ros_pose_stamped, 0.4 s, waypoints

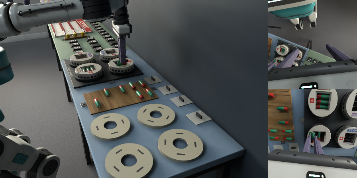R 507 -354 67, 0 0 -100, 61 79 0, 13. L 328 89 285, 0 0 -100, 0 100 0, 128. Base. Camera -248 -979 483, 69 52 -51, 59 -81 -2
right_pose: {position: {x: 0.5066, y: -0.3536, z: 0.0669}, orientation: {x: 0.322, y: 0.947, z: 0.000, w: 0.000}}
right_gripper: {position: 0.0128}
left_pose: {position: {x: 0.3276, y: 0.0894, z: 0.2846}, orientation: {x: 0.000, y: -1.000, z: 0.000, w: 0.000}}
left_gripper: {position: 0.1280}
base: {forward: 0.0000, left: 0.0000, turn_left: 0.000}

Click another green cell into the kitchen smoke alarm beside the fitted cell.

right_pose: {position: {x: 0.5175, y: -0.3424, z: 0.0668}, orientation: {x: 0.276, y: 0.961, z: 0.000, w: 0.000}}
right_gripper: {position: 0.0000}
left_pose: {position: {x: 0.3275, y: 0.0892, z: 0.2847}, orientation: {x: 0.000, y: -1.000, z: 0.000, w: 0.000}}
base: {forward: -0.0001, left: -0.0001, turn_left: 0.000}
